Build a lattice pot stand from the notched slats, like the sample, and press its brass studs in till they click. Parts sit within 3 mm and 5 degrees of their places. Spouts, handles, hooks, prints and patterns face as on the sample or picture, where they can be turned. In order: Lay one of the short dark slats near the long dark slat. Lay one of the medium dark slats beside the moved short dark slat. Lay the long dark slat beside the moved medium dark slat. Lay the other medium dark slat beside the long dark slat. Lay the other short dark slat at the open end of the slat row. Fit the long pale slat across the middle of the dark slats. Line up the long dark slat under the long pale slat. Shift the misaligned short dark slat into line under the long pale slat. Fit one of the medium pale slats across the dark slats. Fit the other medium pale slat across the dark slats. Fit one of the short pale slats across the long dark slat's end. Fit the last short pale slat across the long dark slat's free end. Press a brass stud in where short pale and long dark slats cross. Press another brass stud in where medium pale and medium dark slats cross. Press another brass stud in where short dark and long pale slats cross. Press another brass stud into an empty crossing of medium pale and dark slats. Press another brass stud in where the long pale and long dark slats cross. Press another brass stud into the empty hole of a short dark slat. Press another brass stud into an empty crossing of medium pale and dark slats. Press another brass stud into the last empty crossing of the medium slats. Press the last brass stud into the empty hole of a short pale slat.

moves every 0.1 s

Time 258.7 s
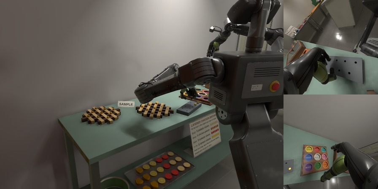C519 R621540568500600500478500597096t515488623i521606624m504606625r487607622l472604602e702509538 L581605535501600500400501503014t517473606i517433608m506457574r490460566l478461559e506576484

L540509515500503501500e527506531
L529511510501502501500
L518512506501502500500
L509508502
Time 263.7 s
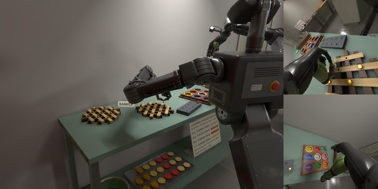C519 R620539567500600500478500597096t515488623i521606624m504606625r487607622l472604602e702509538 L537607536505600501401505488002t518466606i521443608m506455563r490458556l478458551e494569464

L491507498500499500500
L497502499
hold
hold
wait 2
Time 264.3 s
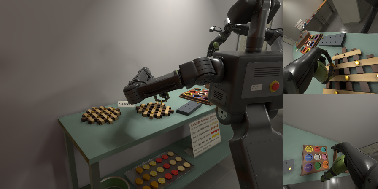C519 R621540567500600500478500597096t515488623i521606624m504606625r487607622l472604602e702509538 L536609535505600501401505488002t518466606i521443608m506455563r490458556l478458551e494569463

hold
L503498500
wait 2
L501499499
hold
